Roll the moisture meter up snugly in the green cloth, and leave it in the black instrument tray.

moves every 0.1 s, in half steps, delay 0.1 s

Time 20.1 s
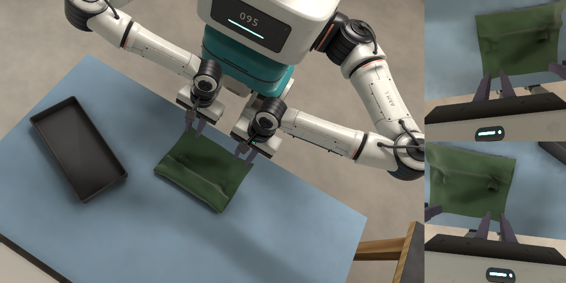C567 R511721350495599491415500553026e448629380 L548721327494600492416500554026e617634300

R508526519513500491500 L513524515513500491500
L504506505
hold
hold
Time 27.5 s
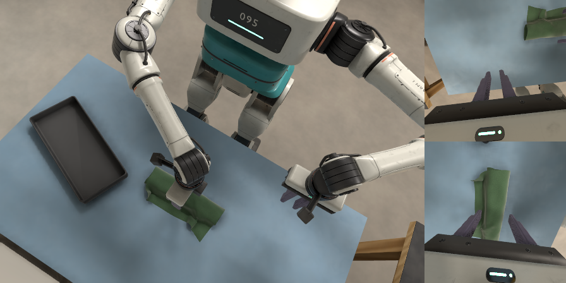C567 R505721299500600500556500583080e472637365 L574696289500600500414500551026e645631312

R499536498
R500520500
hold
hold
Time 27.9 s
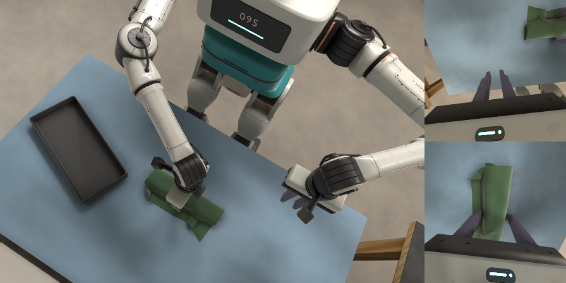C567 R505727299501600500556500583080e473642365 L574696289500600500414500551026e645631312

R500498500500500500460
R500500500500500500460
R500500500500500500460
hold
R500500500500500500460
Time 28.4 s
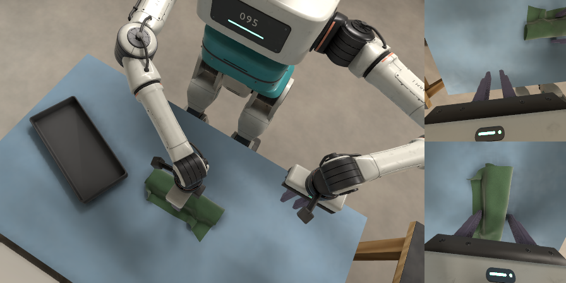C567 R505727299501600500556500583067e473642365 L574696289500600500414500551026e645631312

R500500500500500500460
R500502500500500500490
R500502500500500500490
R500502500500500500490
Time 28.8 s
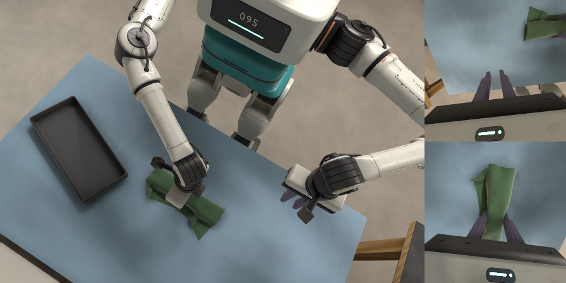C567 R505727299501600499556500583045e473641365 L574696289500600500414500551026e645631312

hold
R500494500
R500460500
R497424503
R483410511e475438514
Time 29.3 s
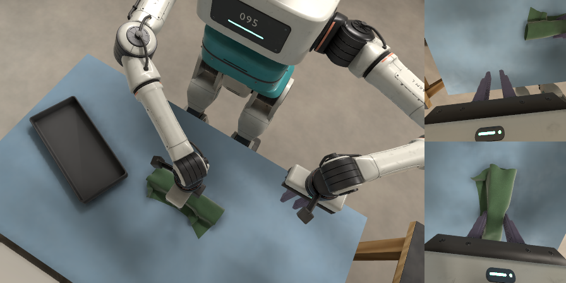C567 R505724299500600499556500583045e472639365 L574697289500600500414500551026e645631312

R468416522e464440520
R449438533502506499500e447458530
R433464544503510500500
R424484549500510500500
